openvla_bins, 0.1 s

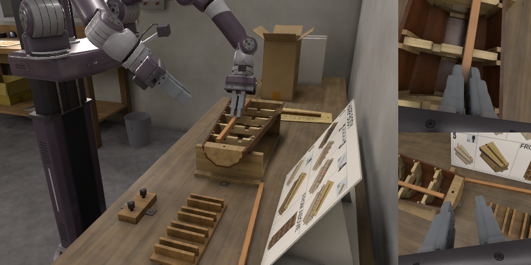R -37 -87 793, 74 59 34, 11 38 -92, 30. L 119 -59 1082, -16 98 -10, -93 -12 33, 10. Base. Camera 516, -2 -92 -40

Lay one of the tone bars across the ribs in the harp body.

128 128 128 128 128 128 82 128 129 129 128 128 128 0 128 128 128
